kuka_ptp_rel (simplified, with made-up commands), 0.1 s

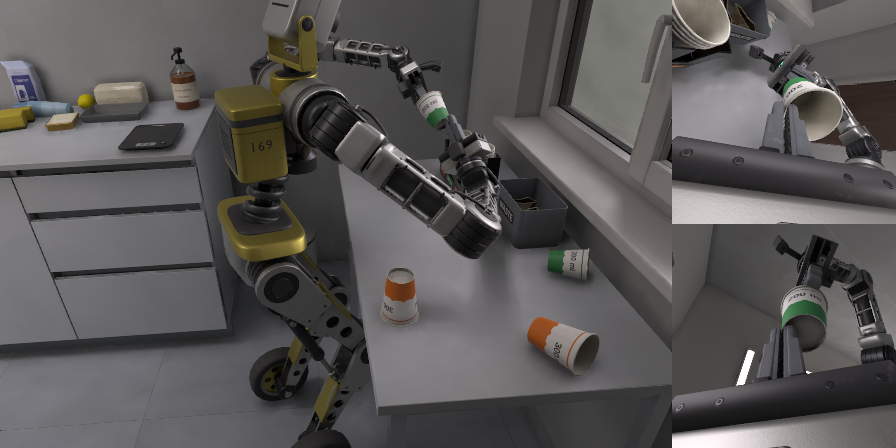R joints 46 45 -73 97 26 58 -17, 421 -50 1011, 7 79 60, -50 55 -67, 3. L joints 96 54 -99 104 -27 47 -10, 428 54 1018, -6 -91 -41, -50 -33 80, 4. Torso joints 353. Base. Camera -296 -1024 1431, 33 79 -51, 92 -40 -4

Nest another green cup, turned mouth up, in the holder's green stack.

R: PTP_REL {A1 -0.01, A2 -0.30, A3 0.01, A4 -0.25, A5 -0.07, A6 0.26, A7 -0.02}
R: GRIP(13.8)
L: GRIP(0.0)
